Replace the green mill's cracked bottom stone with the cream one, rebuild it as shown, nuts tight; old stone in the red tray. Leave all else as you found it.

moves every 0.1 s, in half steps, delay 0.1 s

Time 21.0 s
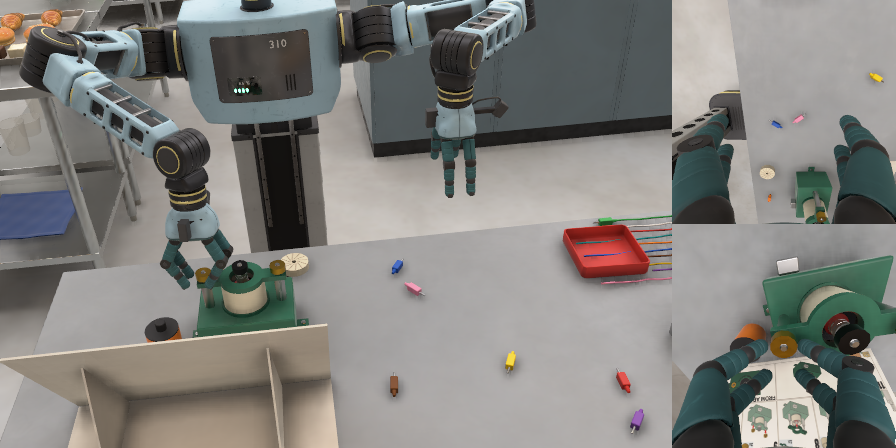C535 R430683479499599483600500493036t518473631i519525630m481524630r481475630e372604532 L542662520500600500508500400111t519566631i519434631m481434631r481566631e577613588

Ri500503501r500497501
Rt500506500i500495500m500494500r500505500
R500498503500498500500t500512500i500488500m500488500r500511500
R500498503500496500500t500512500i500488500m500488500r500512500
R500500503500494500500t500502499i500496499m500496499r500503499
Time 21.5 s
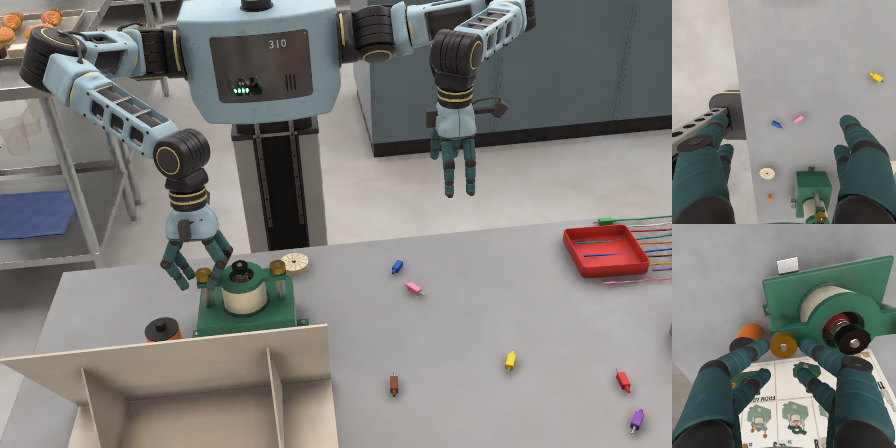C535 R430683479499599483600500493025t518480631i519521631m481520631r481479631e372604532 L541662520500600500508500400111t519566631i519434631m481434631r481566631e577613588

R498500501499494498500t500508496i500488495m500489495r500511495
R498500501499494498500t500516492i500476488m500479489r500521489
R500498503500492500500t500518492i500474487m500478488r500523489
R500498503500492500500t500513495i500480491m500490495r500510496
R500498503500490500500m500494498r500506498
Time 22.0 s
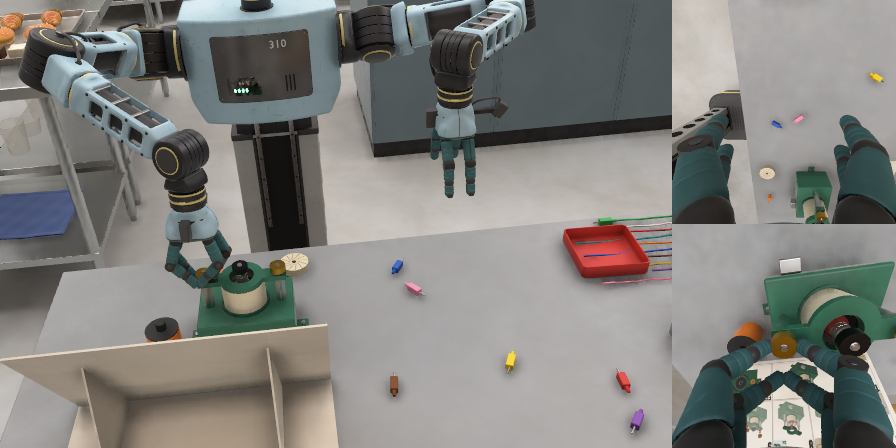C535 R431684479500598483600500499020t518482630i519518630m481505625r481494625e372604532 L541662520500600500508500400111t519566631i519434631m481434631r481566631e577613588

R500496503500486500500m500494497
R501496502500478500500m500493497
R505498503500450500500
R510498505500420500500t500509497i500484494m500498499r500502499
R512498508500390500500
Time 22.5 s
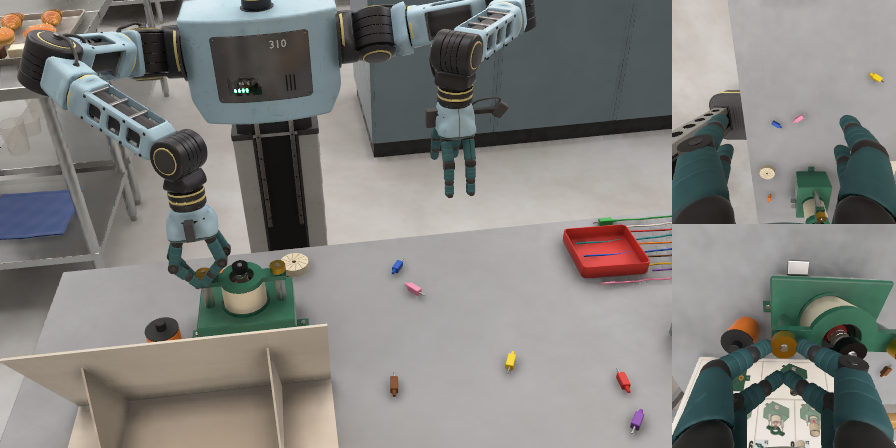C535 R431684479503599483598500520021t518481630i519519630m481506626r481494626e371605532 L542662520500600500508500400111t519566631i519434631m481434631r481566631e577613588

R513496512500370500500t500512496i500481492m500494497r500506497
R511498517500358500500t500514495i500478491m500491496r500509496
R508498519499354498500t500516494i500475488m500488494r500512494e493526495
R505496522499352498500t500518493i500472486m500486492r500514492e498526494
R501496523499352498500t500519492i500471485m500485491r500515491e502528493
